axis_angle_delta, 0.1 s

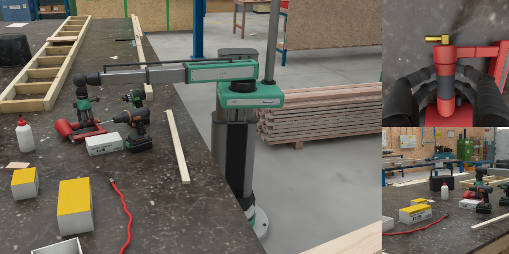R 189 -871 34, 0 0 -100, 85 53 0, 30, tips 19 -22 145, 18 24 146, -18 23 146, -18 -23 145. Camera 1999 -377 856, -90 4 -43, 4 100 0

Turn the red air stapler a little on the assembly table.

position: 0.9 -1.0 0.0; rotation: 0.00 0.00 1.00 5.5; gripper: 1.5; thumb: 0.0 3.0 -1.5; index: 0.0 -4.4 -2.5; middle: 0.0 -4.3 -2.5; ring: 0.0 4.3 -2.4
